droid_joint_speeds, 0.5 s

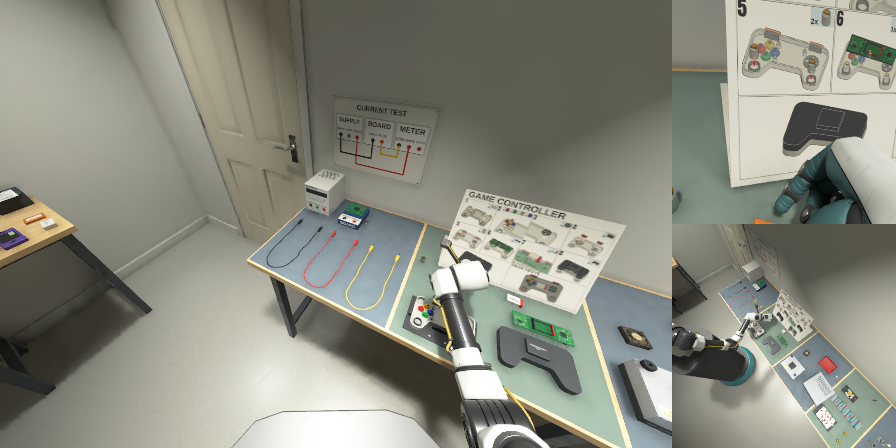R joints 17 16 81 -8 -60 73, 564 -404 37, 37 20 -91, 47 -89 0, 12, tips 15 28 124, 16 66 125, 6 43 75, -10 40 66, -21 39 60. Torso joints 380. Base. Camera 86 -5 691, 76 -1 -66, -1 -100 0

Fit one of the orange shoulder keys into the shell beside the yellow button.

[0.05, 0.02, -0.18, 0.19, 0.22, -0.27, 0.88, 0.000, 0.000, 0.000, 0.000, 0.000, 0.000, 0.000, 0.000, 0.000, 0.000, 0.000, 0.000, 0.000, 0.000, 0.000, 0.000, 0.000, 0.000, 0.000]
